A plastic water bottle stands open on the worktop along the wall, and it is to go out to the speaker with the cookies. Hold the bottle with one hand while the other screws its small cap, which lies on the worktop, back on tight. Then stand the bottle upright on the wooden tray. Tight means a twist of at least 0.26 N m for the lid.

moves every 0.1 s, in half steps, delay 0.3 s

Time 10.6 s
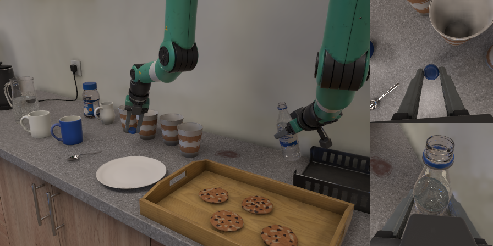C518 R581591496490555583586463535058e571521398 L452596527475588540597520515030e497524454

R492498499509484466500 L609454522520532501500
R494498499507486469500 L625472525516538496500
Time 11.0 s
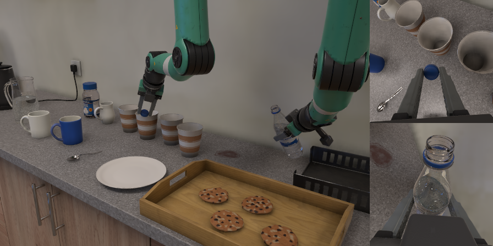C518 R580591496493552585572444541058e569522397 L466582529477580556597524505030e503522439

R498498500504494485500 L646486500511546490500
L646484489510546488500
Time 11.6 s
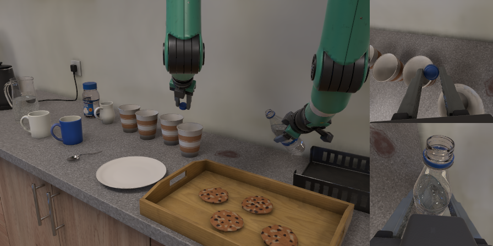C518 R579590496495551586560432543058e569522396 L503577529507574567593519469030e495519428

L626478428504550485500
L621476418503550483500
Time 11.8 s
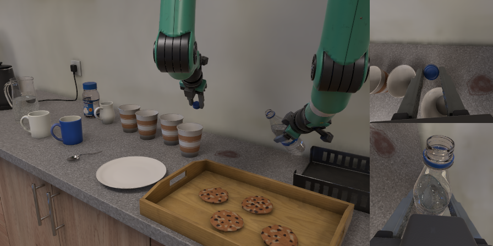C518 R579591496495551586560433543058e569522396 L515575525519572567588517456030e490518426

L613476405503550483500
L605474397501550484500
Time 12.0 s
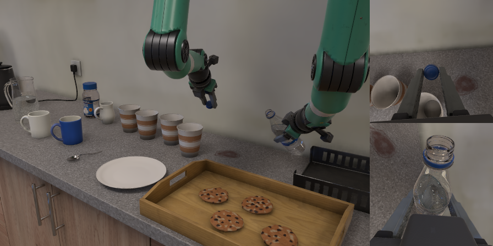C518 R579590496495551586560433543058e569522396 L526573519532570564581514444030e485516425

L594472388500550484500
L583470384498552484500
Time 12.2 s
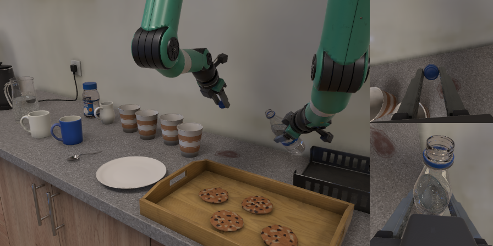C518 R579590496495551586560433543058e569522396 L536571512544567559573511432030e478515424

L566474389498546484500
L549478401496540486500
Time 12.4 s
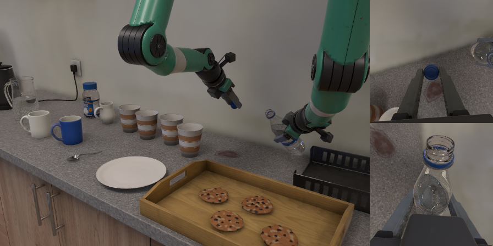C518 R579590496495551586560433543058e569522396 L545568502556565552562509422030e471513426

L533484426496530490500
L521490452497520494500
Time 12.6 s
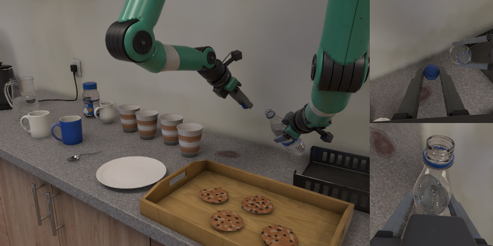C518 R579590496495551586560433543058e569522396 L551566492565563542550506414030e465512428

L512496476
L504498489
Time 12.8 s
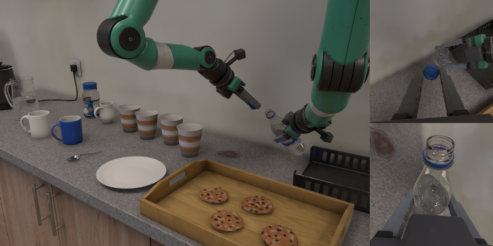C518 R579590496495551586560433543058e569522396 L554564485571561535542503409030e461510431

hold
hold
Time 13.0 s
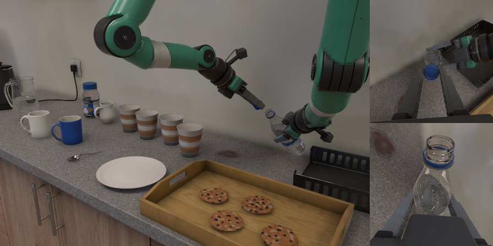C518 R579590496495551586560433543058e569522396 L555564482573560532538503408030e460510432

hold
L513506506502502500500
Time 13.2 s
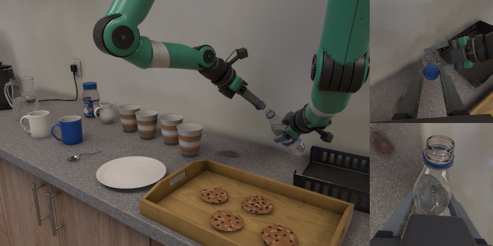C518 R579590496495551586560433543058e569522396 L555563482573560531538502407030e459510433

L524512512
L533518515502502502500
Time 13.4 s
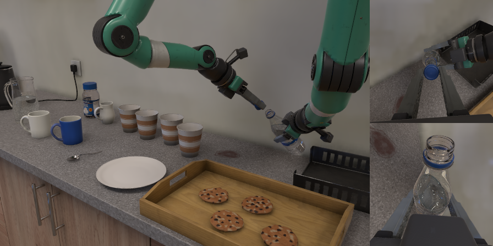C518 R579590496495551586560433543058e569522396 L555563482573560531538502407030e459510433

L531520515502502502500
L524520512
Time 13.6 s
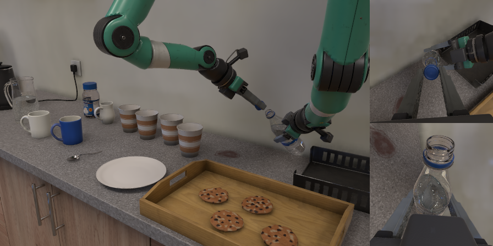C518 R579590496495551586560433543058e569522396 L557564482574560531537503407030e461511434

L520520509
L515516508
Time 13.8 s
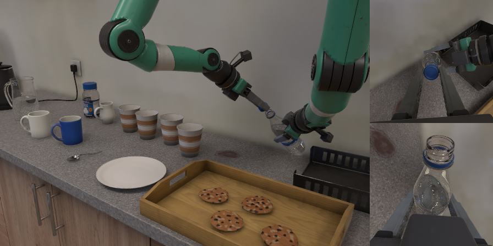C518 R579590496495551586560433543058e569522396 L560566484574560531536504407030e463513436

L513514506500502500500
L509512505
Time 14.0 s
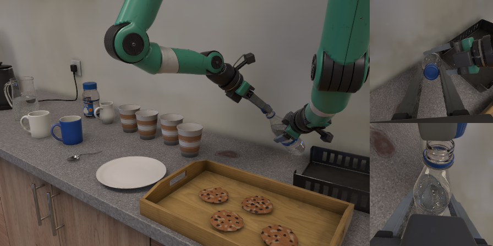C518 R579590496495551586560433543058e569522396 L562568485574560531536504407030e465514437

hold
L502504502
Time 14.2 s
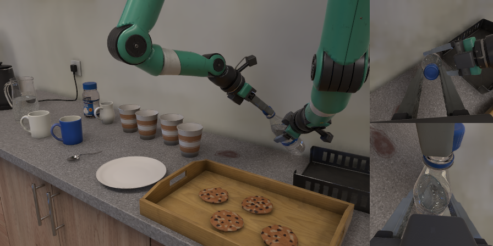C518 R579590496495551586560433543058e569522396 L563569485574560531536504407030e466515438

hold
hold
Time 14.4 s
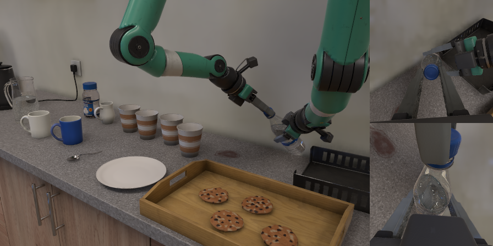C518 R579591496495551586560433543058e569522396 L564570486574560531535504407030e467516438

hold
L502502500504504510500
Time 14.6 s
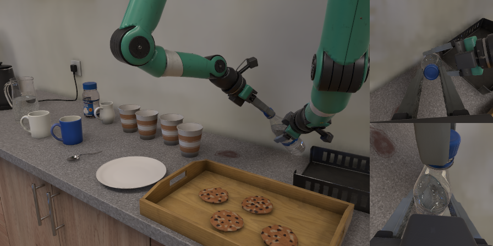C518 R579591496495551586560433543058e569522396 L564570486574560531535504407030e467516438

L502502500507510519500
L502502502515522530500
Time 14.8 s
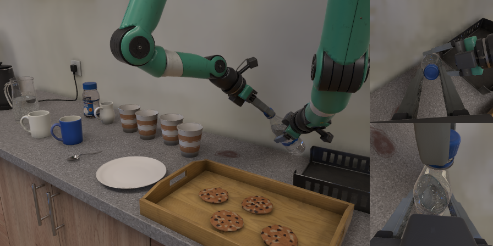C518 R579591496495551586560433543058e569522396 L564570486574560531535504407030e467516438

L500504502526534536500
L500504502540548538500
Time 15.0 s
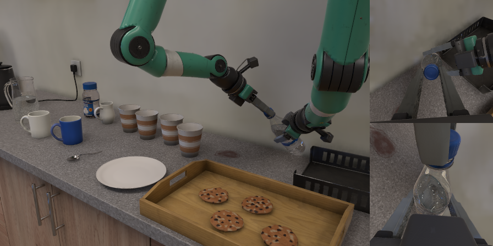C518 R579591496495551586560433543058e569522396 L564570485572563530533507406030e468516439

L500504500555560540500
L502502500569576540500
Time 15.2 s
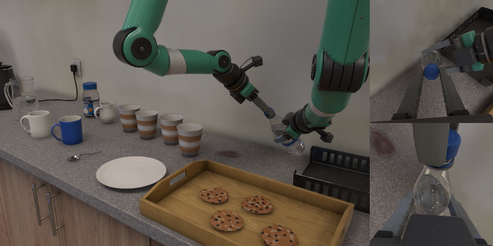C518 R579591496495551586561433543058e569522396 L564570486568568528523516404030e470517440

L502502502579588538500
L502502502583598538500
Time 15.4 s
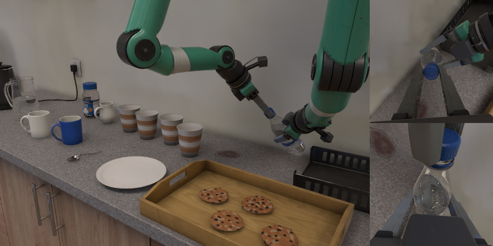C518 R579591496495551586560433543058e569522396 L564570486564572527503533406030e471518441

L500504502585600537500
L502502502587600537500
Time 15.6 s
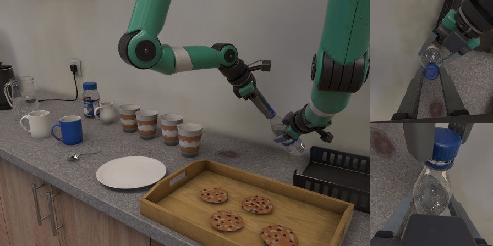C518 R579591496495551586560433543058e569522396 L564570485563573528475552419030e471518442

L502502502587598537500
L502502502587598537500
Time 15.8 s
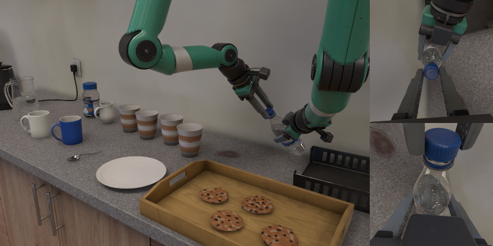C518 R579591496495551586560433543058e569522396 L564570486563573527447566446030e471518442

L502504502587598539500
L500504502587600539500
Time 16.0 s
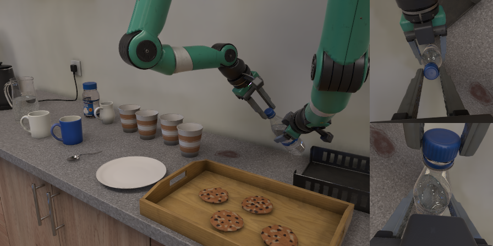C518 R579591496495550586560432543058e569522396 L564570486563573527429568483030e471518442

L500504502587600539500
L502504502585600537500
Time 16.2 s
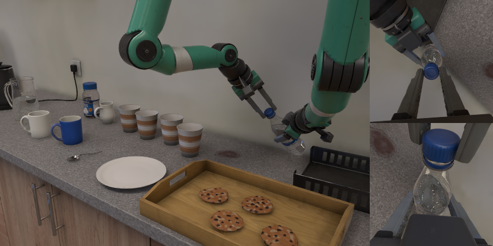C518 R579590496496550586560432543058e569522396 L564570486563573527422558523030e471518442

L502502502585598537500
L502502502585598537500
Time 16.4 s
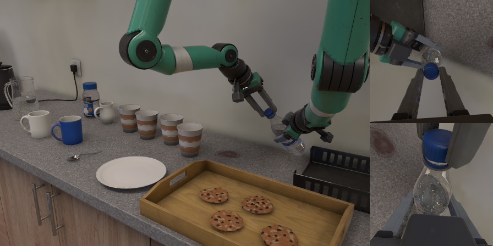C518 R579591496496551586560432543058e569522396 L564571486563573527429538560030e471518442

L500502502587600537500
L500504502587600537500
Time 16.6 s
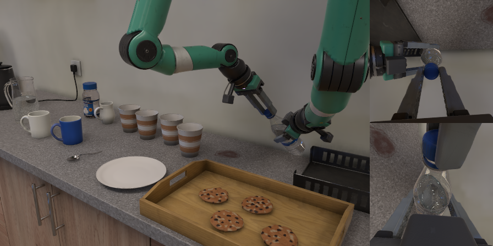C518 R579591496496551586560432543058e569522396 L564571486563573527449512585030e471518442

L500504502587600537500
L502502502587598537500
